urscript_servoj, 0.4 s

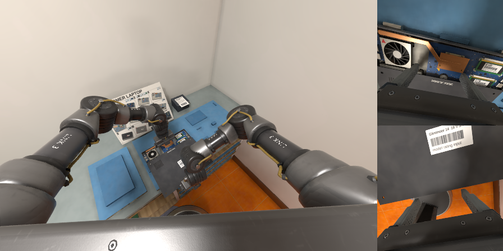R joints 69 -2 -120 110 -67 -38 -12, 309 -27 875, 12 8 -99, 54 -84 0, 100. L joints 76 8 -119 66 -56 8 4, 528 110 870, -12 -7 -99, 54 -84 0, 100. Torso joints 901. Base. Camera 126 -10 1591, 62 -3 -78, -5 -100 0
servoj([1.2001, -0.0300, -2.0994, 1.9235, -1.1776, -0.6596, -0.2044]) # right
rq_move(24) # right
servoj([1.3313, 0.1373, -2.0812, 1.1473, -0.9738, 0.1336, 0.0655]) # left
rq_move(22) # left
set_torso([0.901])
set_base([0.000, 0.000, 0.0000])

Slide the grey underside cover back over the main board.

servoj([1.2000, -0.0274, -2.0997, 1.9243, -1.1759, -0.6597, -0.2068]) # right
servoj([1.3439, 0.1440, -2.0738, 1.1672, -0.9834, 0.1309, 0.0732]) # left
set_base([0.000, 0.000, 0.0003])
